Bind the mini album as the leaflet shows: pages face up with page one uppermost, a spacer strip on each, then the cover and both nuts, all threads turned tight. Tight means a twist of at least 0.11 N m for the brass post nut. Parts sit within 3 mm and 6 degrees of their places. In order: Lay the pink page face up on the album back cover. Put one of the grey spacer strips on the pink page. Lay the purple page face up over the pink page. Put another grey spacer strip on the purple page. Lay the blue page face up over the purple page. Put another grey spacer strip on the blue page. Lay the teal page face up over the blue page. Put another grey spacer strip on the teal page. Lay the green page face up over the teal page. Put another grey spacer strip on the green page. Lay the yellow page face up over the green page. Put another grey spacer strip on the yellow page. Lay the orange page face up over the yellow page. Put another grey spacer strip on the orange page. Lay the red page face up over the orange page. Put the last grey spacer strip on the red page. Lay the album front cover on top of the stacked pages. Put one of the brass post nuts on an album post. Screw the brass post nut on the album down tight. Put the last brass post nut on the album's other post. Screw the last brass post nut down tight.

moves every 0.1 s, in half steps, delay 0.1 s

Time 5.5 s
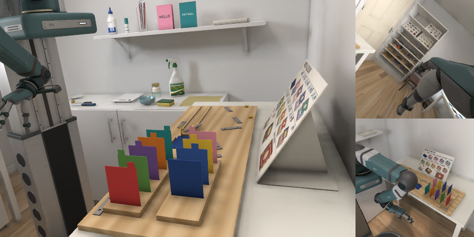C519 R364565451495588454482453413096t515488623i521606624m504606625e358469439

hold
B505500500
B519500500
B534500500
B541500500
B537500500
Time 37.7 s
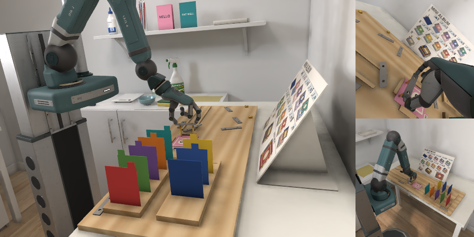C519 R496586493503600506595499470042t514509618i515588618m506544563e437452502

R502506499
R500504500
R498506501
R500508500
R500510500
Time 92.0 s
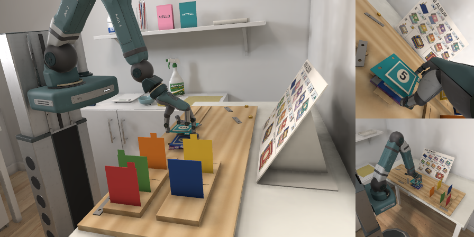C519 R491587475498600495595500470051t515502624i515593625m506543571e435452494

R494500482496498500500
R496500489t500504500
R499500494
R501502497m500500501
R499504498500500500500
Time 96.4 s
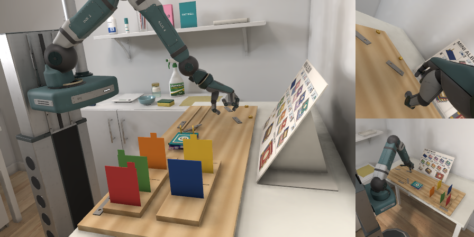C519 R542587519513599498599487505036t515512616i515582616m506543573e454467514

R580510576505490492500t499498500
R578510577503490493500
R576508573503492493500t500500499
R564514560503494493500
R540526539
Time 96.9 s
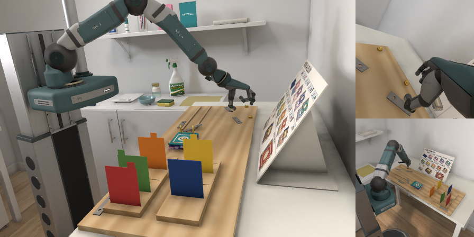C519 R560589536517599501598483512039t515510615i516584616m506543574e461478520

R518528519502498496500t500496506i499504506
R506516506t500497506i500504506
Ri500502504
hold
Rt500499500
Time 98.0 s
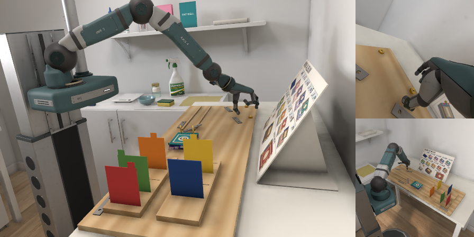C519 R564596540519598502597481513045t515506621i515588622m506543574e465487523

R473512502
R462502499t498500500
R457502495
R459502490
R462502483t499498500
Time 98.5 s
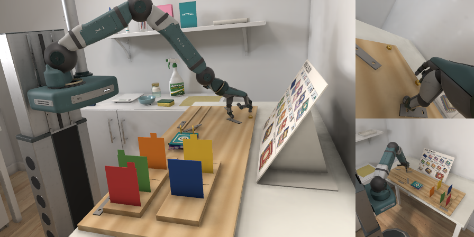C519 R556597539519598503597481513044t513507621i515588622m506543574e464484523

R465502477500504500500
R471502471
R475502466500506500500t500498500
R480502466500506500500
R484502465500506500500
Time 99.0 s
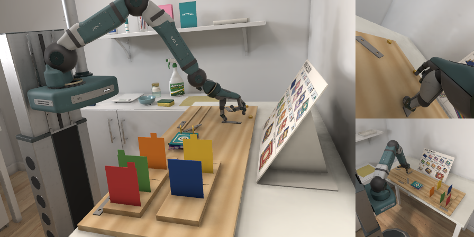C519 R548597533519598502598480510045t513506621i515588622m506543574e461479520

R491500468499506503500t500499500
R495492480500504504500
R498484489502504508500t502500499
R498486492503506512500t502500500
R497494488505508516500
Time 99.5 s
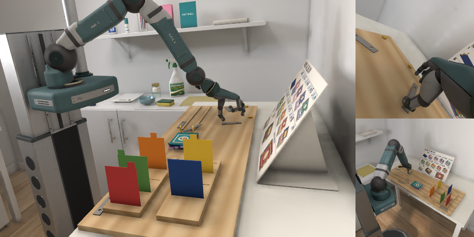C519 R546596527515599502599485505045t514506620i515588622m506543574e460476518

R498498485504510519500
R498500485504510519500
R497502488503508517500t499500500
R497504490504508514500
hold
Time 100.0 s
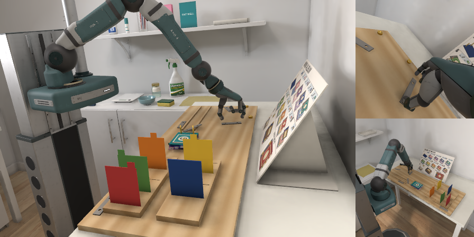C519 R544596524500600505600500497045t514506621i515588622m506543574e460475516

R500502496
R499500498
hold
hold
R497508495501502502500
R494516490503506501500
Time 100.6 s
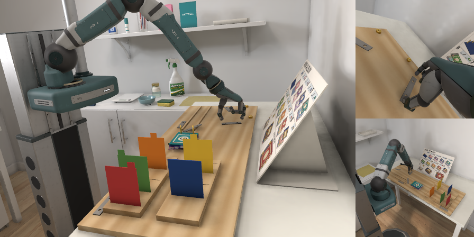C519 R544596524498600506600502496045t514506621i515588622m506543574e460475516

R495520491
R498518497
R499512498
R499510498t501502498i500496494
Rt501506491i500495492
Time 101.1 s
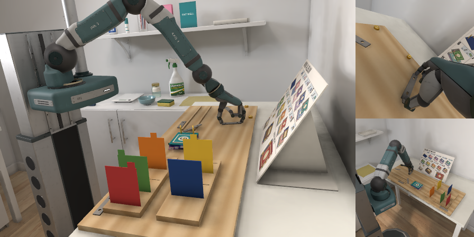C519 R543599522499600508600502493045t514506621i515588622m506543574e461477515

Rt501505493
R500504500t500504501i500496503m500500499
Rt500506504i501490505m500500497
Rt499507503i501489504
Rt500508500i501489499m500500497
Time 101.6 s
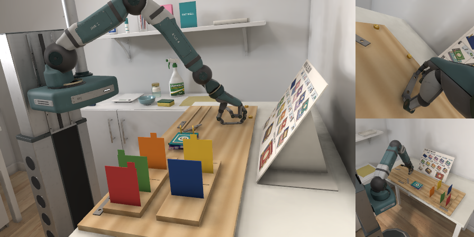C519 R544600522499600507600502493043t515508618i515588619m506543573e461478515

Rt500508498m500500497
Rm500500497
R497500502m500500497
R498490501t499507498i501489499m500500497
R492476495
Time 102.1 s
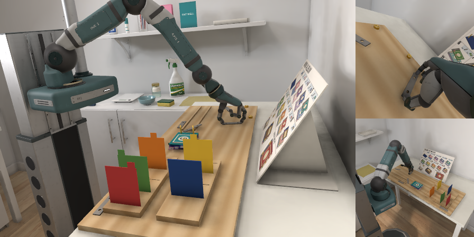C519 R543600522498600507600502493041t516509619i515588619m506544568e461477515

R481464488500502500500m500500497
R456464473500506500500
R433472458499508498500
R419476450499508498500m500501498
R413478447499510498500
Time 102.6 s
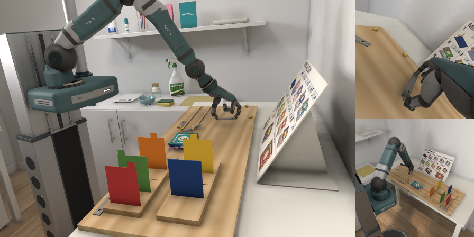C519 R535593517499600507599502490042t516509618i515588619m506544564e455468512

R413478447499512498500
R414478446499512498500
R413478444499512498500
R413478444499514498500
R417478447499514498500
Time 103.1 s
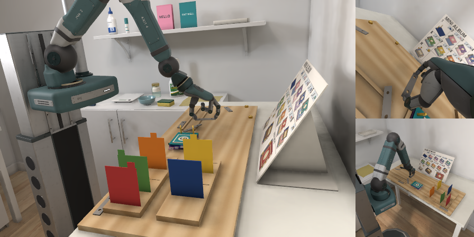C519 R513587504503600507598499480042t516509618i515588619m506545563e443456507

R424482450500514500500
R445500463498510501500
R471518478
R489518490498502501500
R497508495
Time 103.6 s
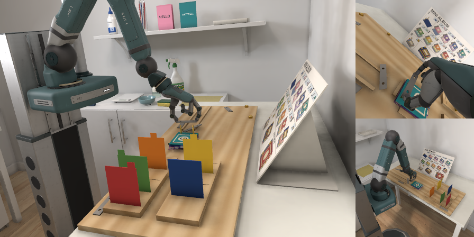C519 R497585494504600506596497471042t516509618i515588619m506545563e436451502

hold
hold
hold
hold
R503502498499498505500
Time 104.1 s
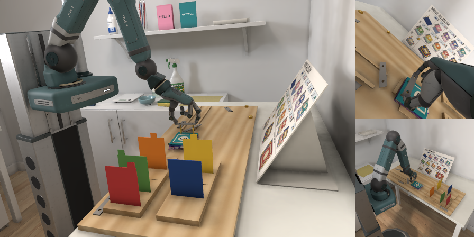C519 R496586493504600506595498470042t516509618i515588619m506545563e437451502

R505504497499496510500t498506499
R505506497499496510500
R502506499
R500506500500500500500
R498506501
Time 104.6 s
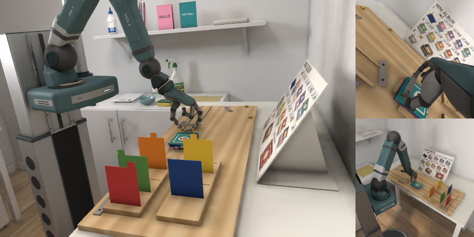C519 R497587493499600505596503472042t514509618i515588619m506545563e437452501

R499508498
R499510498
R500512500
R500512500
R500512500
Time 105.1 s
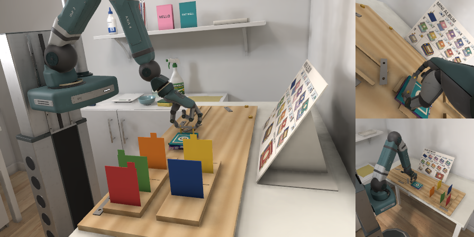C519 R497589493499600505596502472042t514509618i515588619m506545563e439453501

R500512500
R500512500
R500512500
R500512500
R500512500
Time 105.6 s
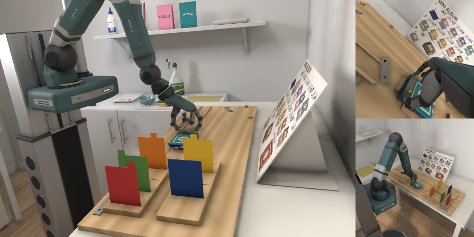C519 R497592493499600505596502472042t514509618i515588619m506545563e442456500

R500512500
R500510500
R500506500
hold
hold
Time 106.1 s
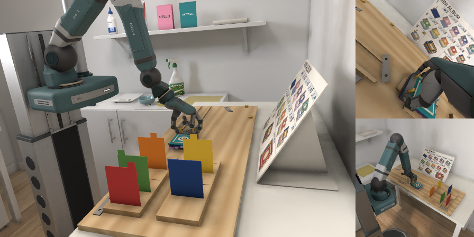C519 R497595493499600505596502472042t514509619i515588618m506545563e444458500

Rt500503499i500494499
R500498500t501500500i500500501
R500494500t500499503i500502503
R499490498t499499502i500501502
R499486498t499497504i500505505m500499502
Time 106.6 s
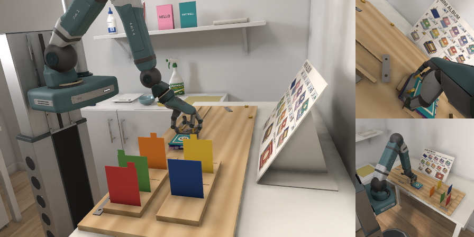C519 R497595493499600505596502472043t515509619i515589620m506545563e444457500

R499482498t501496504m500499506
R498472492498500501500t501490503i500505503m500498507
R490464480496500500500t500490501i500505501m500500506
R480462451490500499500t501492500m500500505
R467466424486502499500t500496500m500501504
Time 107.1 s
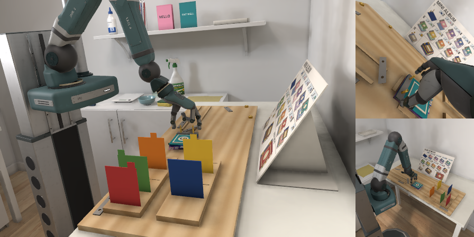C519 R496589491499600504596502472056t515499624i515597625m506543570e438453500

R462468409483502499500
R460470405481502500500
R459470403479502501500
R460470401480504502500
R460470401480504502500
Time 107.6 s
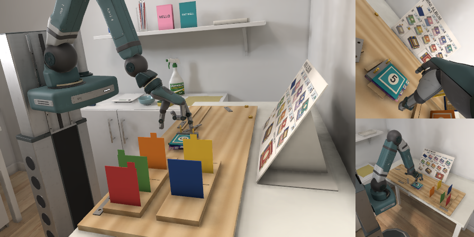C519 R487580469500599489596497471062t515495624i515599625m506544574e428447494

R460468401479502503500
R458468402480502505500
R458470402481502507500
R460470401479502508500
R460470401479502508500
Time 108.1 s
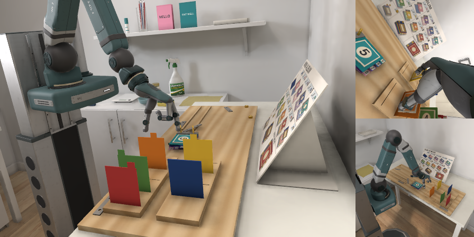C519 R477572444496596472595495469062t515495624i515599625m506544574e418444489

R458470402479502508500
R458470402480502510500
R458470402481500511500
R460474405481500511500
R466496420483500510500
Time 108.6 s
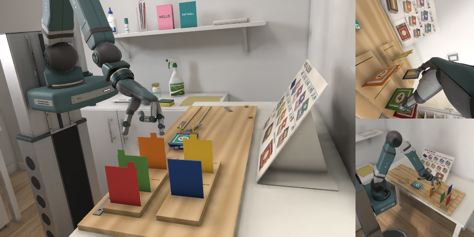C519 R467564419488589456595497469062t515495624i515599625m506544574e412443485

R474522441488500507500
R484544465493500504500
R492554486
R496554498
R498546501
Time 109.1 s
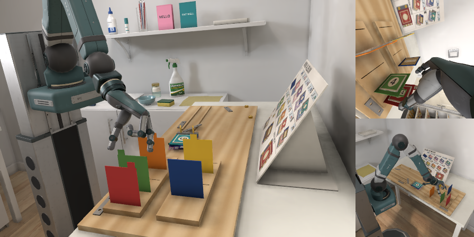C519 R462570406484584448595499469062t515495624i515599625m506544574e415448475

R498528501
hold
hold
hold
hold
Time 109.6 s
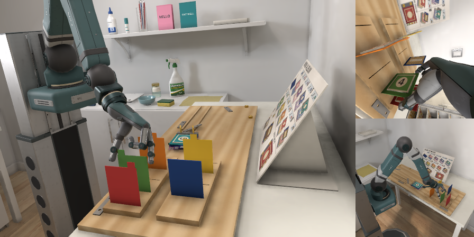C519 R461576406484584448595499469062t515495624i515599625m506544574e418452471

R503500501
R504498502
hold
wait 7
Rt500505500i500494500
hold
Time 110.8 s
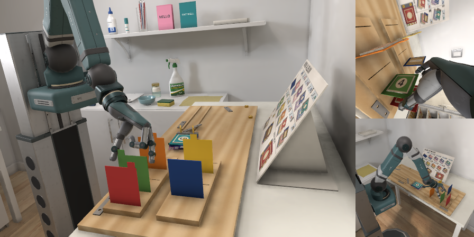C519 R462576406484584448595499469061t515495624i515599625m506544574e418452471

Rt500504500i500495500
Rt500504500i500495499
Rt500504499i500498500
Rt500502500i500497501
Rm500500499
Rm500500498
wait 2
